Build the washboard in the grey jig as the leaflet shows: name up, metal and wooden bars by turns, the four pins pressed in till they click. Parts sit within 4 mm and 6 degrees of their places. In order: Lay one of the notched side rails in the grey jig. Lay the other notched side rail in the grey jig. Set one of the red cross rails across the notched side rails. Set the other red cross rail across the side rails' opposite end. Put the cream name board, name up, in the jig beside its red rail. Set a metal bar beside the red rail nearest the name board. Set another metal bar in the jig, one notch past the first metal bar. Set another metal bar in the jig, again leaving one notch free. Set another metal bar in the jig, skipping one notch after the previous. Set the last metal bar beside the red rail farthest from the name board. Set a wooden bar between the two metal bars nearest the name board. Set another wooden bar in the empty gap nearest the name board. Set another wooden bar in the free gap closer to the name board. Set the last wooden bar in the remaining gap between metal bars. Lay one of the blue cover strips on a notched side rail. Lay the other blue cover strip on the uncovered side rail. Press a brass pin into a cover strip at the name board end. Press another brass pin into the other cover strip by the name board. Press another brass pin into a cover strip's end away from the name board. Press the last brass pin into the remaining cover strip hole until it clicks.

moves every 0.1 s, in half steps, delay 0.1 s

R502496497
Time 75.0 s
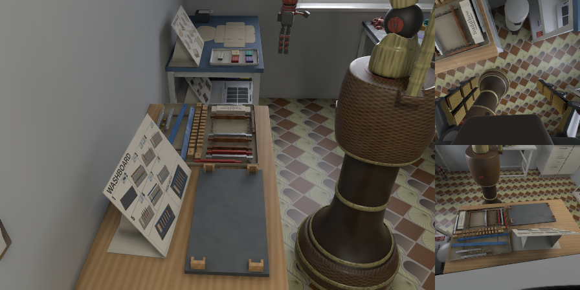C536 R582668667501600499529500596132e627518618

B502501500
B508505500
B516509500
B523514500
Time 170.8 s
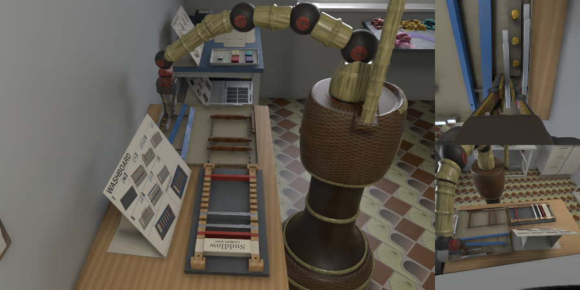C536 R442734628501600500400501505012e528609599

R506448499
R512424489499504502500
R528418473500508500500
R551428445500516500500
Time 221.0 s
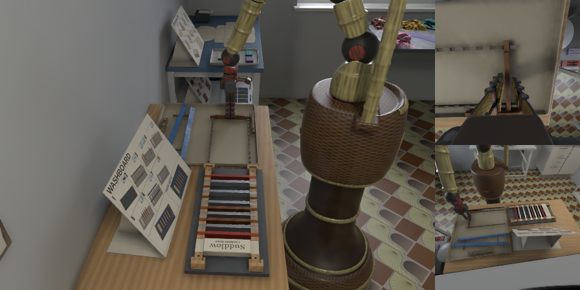C536 R515731625501600500505500600020e559568603

R503504499
hold
hold
R500496500500500500480
hold
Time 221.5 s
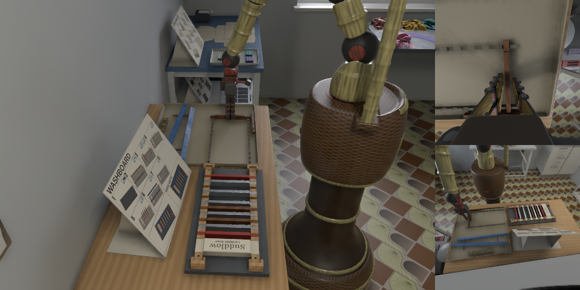C536 R516732625501600500505500600020e558569603

hold
R503498499
hold
hold
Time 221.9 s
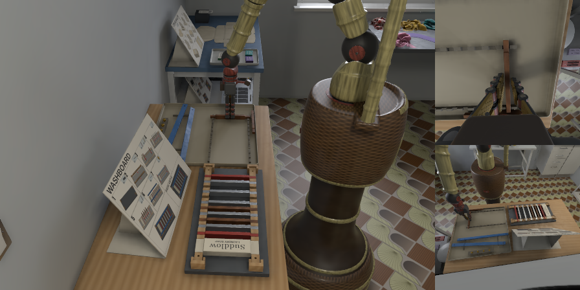C536 R515732625501600500505500600015e558569603

hold
hold
hold
hold
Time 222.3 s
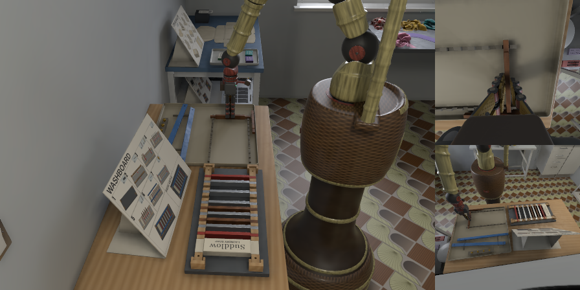C536 R515733625501600500505500600011e558569603

R503474499
R502448497
R501426481
R500420457
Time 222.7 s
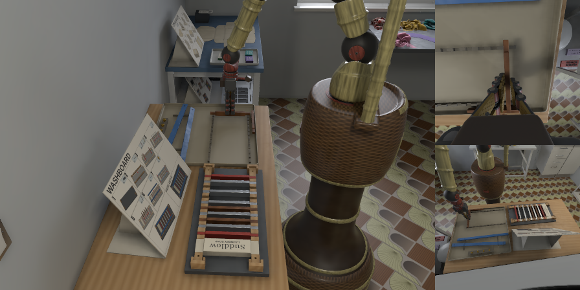C536 R515726625500600500505500600011e561565602

R497432418
R496454384
R495478364
R494492359
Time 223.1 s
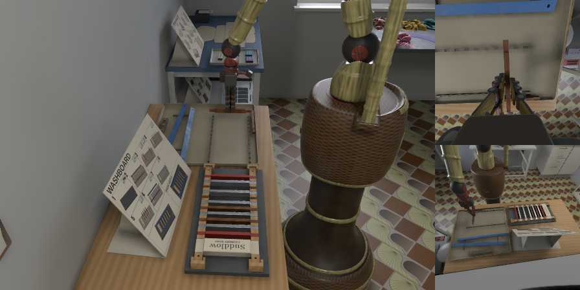C536 R515713606500600501505499600011e566554590

R495498360
R495498360497502501500
R495498360
R495498360
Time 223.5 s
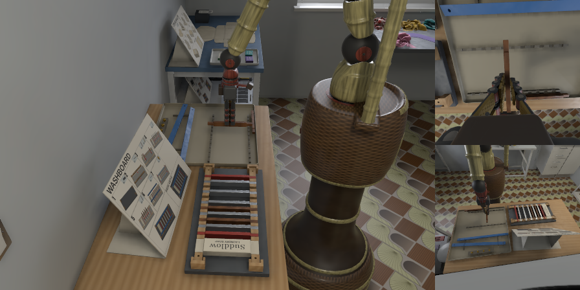C536 R513713576501600502505498600011e565552573

R497498361
R495498360
R495498360
R495498360
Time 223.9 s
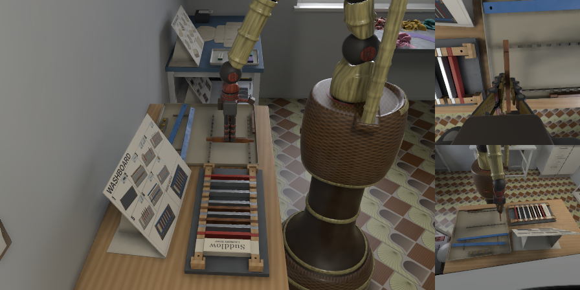C536 R512713546500600502506498600011e564552556

R498498359
R495498360
R495498360
R495498360
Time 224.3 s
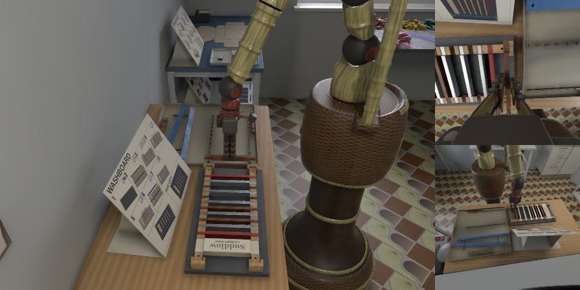C536 R511713517501600502505498600011e564555540

R497502365
R497508375
R499520398
R499530422
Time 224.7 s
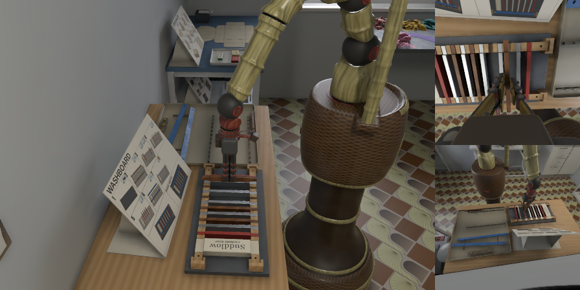C536 R510715489501600502505498600011e564561524

R501534455
R501532481
R502520497
hold
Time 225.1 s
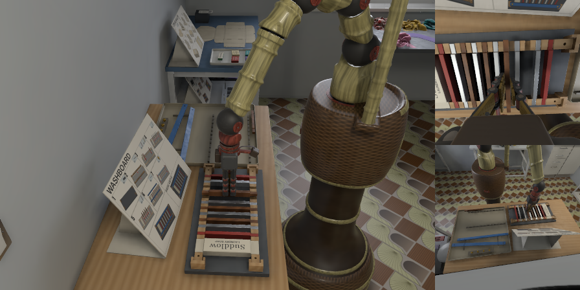C536 R509722481501600501505499600011e562568517

hold
hold
R503502499
R502506501
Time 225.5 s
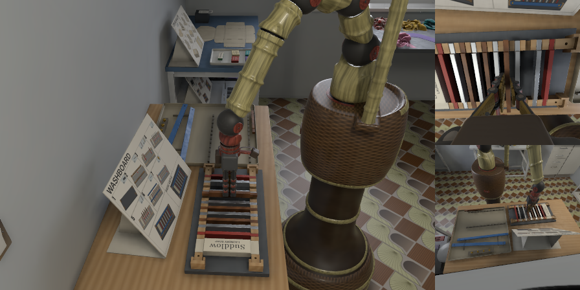C536 R509723481500600501505499600011e562568517

R503510502
R503512502
R503512502
R502512501
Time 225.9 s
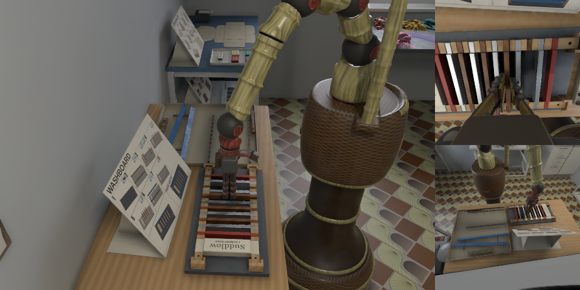C536 R509726481500600501506499600011e561570516

R502510501
R503506499
hold
hold
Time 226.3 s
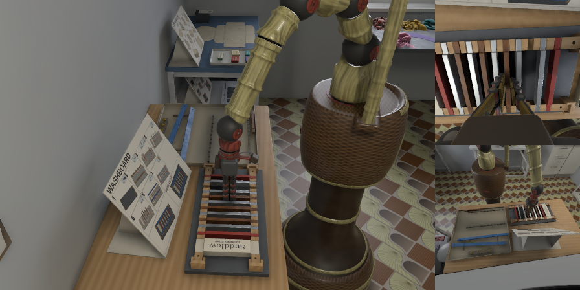C536 R509728481501600501506499600011e560572516

R502496501
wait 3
R503496502500500500514
R503496502500500500503
hold
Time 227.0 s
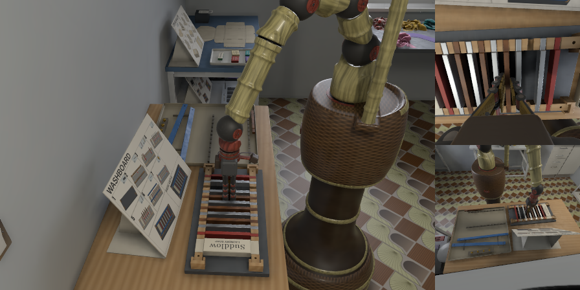C536 R509728481501600501506499600011e560572516

hold
hold
hold
hold
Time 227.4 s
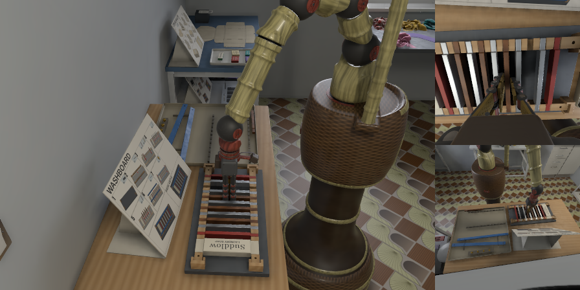C536 R509728481501600501506499600014e560572516

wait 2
R502496501
hold
R503480502
R504460505499500502506
R509446526499506502500
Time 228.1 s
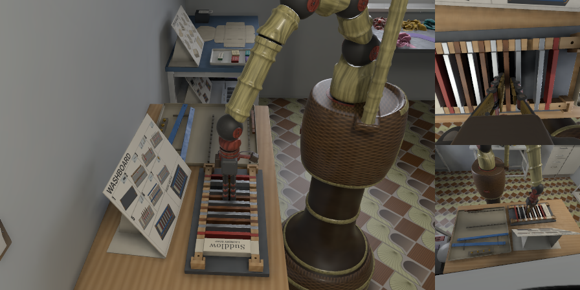C536 R509726481501600501506499600014e560571516

R518446556500512500500
R523460588500520500500
R529476611500528500506
R533490623501534498500
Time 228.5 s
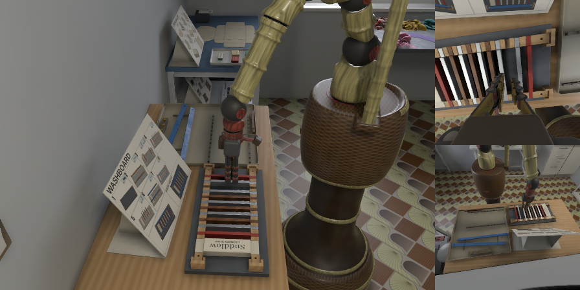C536 R513717495500600500517500599018e565561524

R533494626501540498497
R534498629501544498500
R534498629503548499500
R536498630503550499507
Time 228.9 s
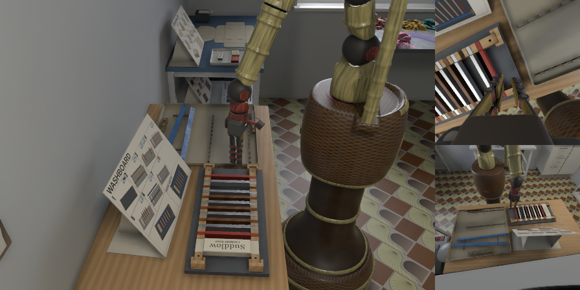C536 R519716521501600499545500589020e567555539

R536498630503552499500
R534498629503554499500
R534498629503554499500
R536498630503554499500
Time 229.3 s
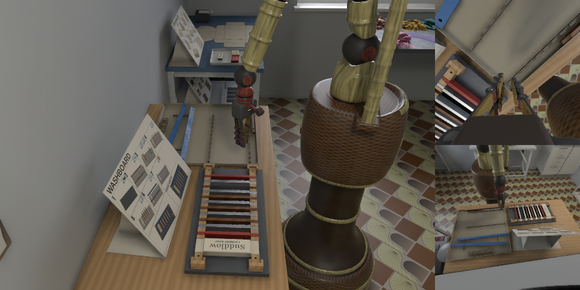C536 R526716549501600499576500565018e569551554

R533498630503552499500
R533498630503550499500
R533498630503548499500
R536498630503546499500
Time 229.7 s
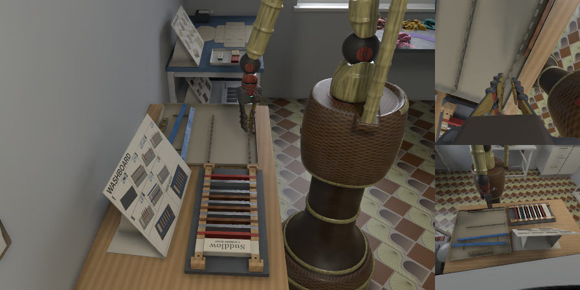C536 R533716576501600499595500532018e572549570

R536500630503542499500
R535508624503536499500
R531518615504530498500
R524532590504520498500
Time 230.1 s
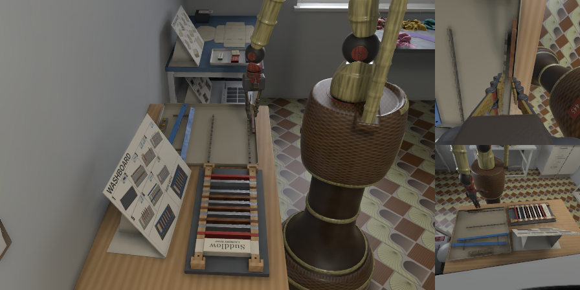C536 R540717603500600498600500503018e575550587

R515544563504512501500
R511544534504506501500
R503536514
R501520503
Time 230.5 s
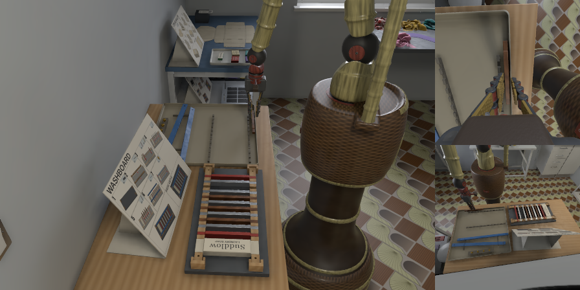C536 R543726614501600499600499495018e573556598

hold
R502498501
R503498499500500500500
hold
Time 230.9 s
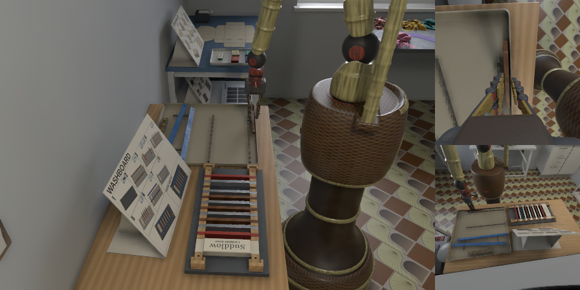C536 R543728614501600500600499495018e571559599

hold
R500504500
R500510500
R500512500
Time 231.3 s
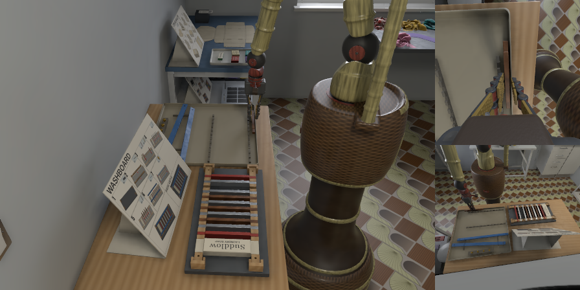C536 R542729614501600500600499495018e570559599

R500510500
R500506500
R502502501
hold
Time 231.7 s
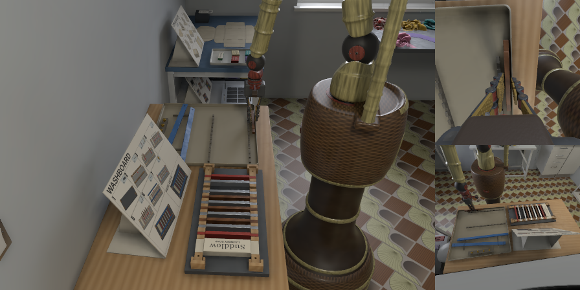C536 R542732614501600500600499495018e569562600

R503498499
hold
R501498498500500500482
hold
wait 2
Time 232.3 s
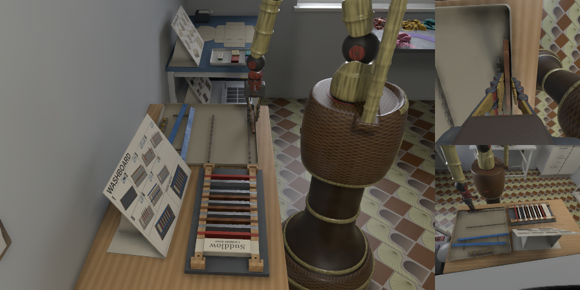C536 R542732614501600500600499495017e569562600

hold
hold
hold
hold
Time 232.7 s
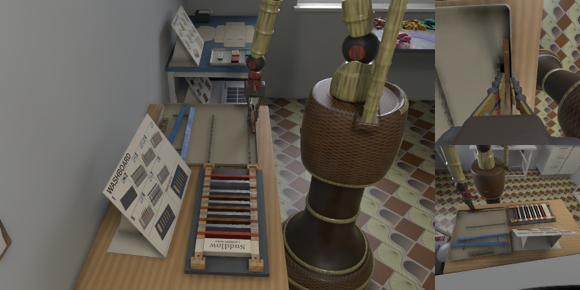C536 R542732614501600500600499495011e569562600

hold
hold
R503474499
R502450497
R497430483500494500500
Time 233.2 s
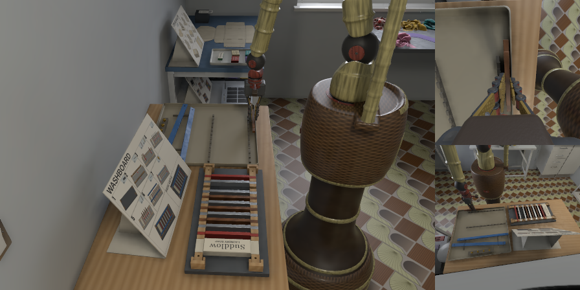C536 R542729614501600500600499495011e570561599

R492424461500486500500
R481432427500476500500
R474450396498466499500
R468474375498458499500
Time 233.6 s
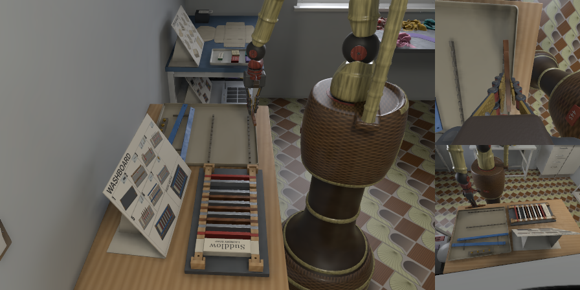C536 R539714603500600501600500508011e577549589

R466490368498452499500
R467496367496448499500
R467496367496444499500
R467498370496442499500
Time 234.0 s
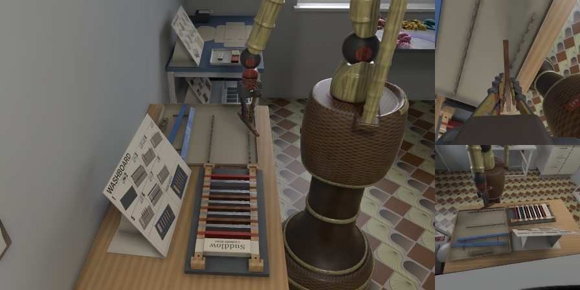C536 R532712576501600502591498542011e574547573

R467498370497440501500
R468498368497440501500
R468498368496440499500
R467498370496442499500
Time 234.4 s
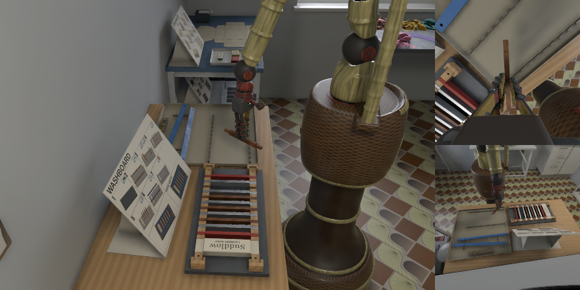C536 R525712548501600502564498577011e571548557

R467498370496444499500
R467498370497448501500
R467498370497452501500
R469502373497458501500
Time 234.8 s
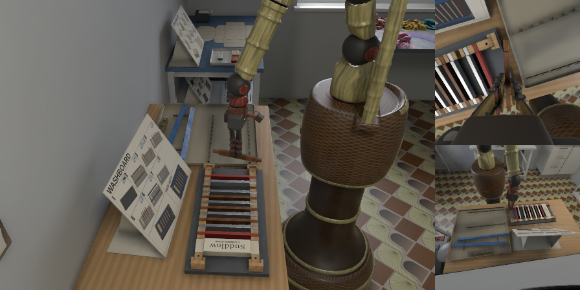C536 R517712520501600502529498596011e568552542

R472510385496466499500
R477522405496476499500
R484530431497486501500
R492534461
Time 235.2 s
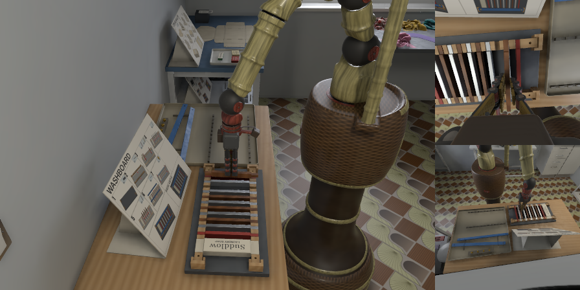C536 R511716498501600502508498600011e564559528

R498530484499496502500
R502516497
hold
hold
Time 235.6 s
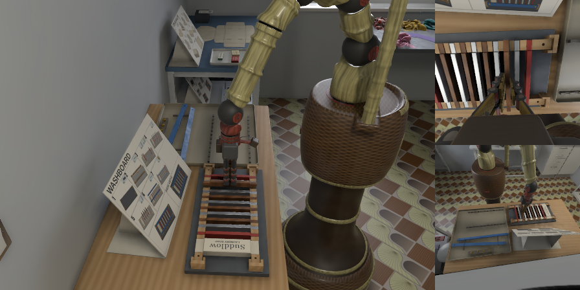C536 R510722494501600501506499600011e561565524

R502498501
hold
R502502501
R503506502497502501500
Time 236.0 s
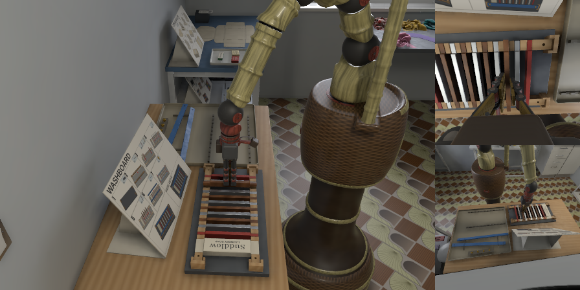C536 R510722494501600501505499600011e561565524

R503510502
R502512504
R502514501
R502514501
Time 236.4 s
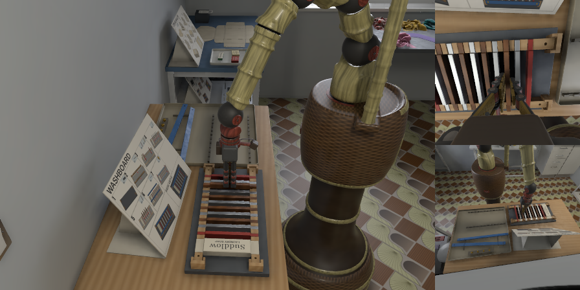C536 R510725494501600500506500600011e560566524

R502510501
R502504501
R503500502
hold
hold
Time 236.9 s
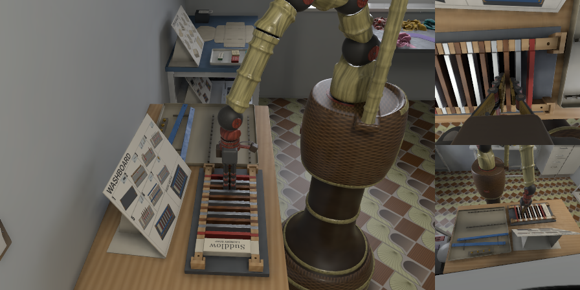C536 R510727494501600500506500600011e559569523

R503500502500500500515
R503500502500500500503
hold
hold
hold
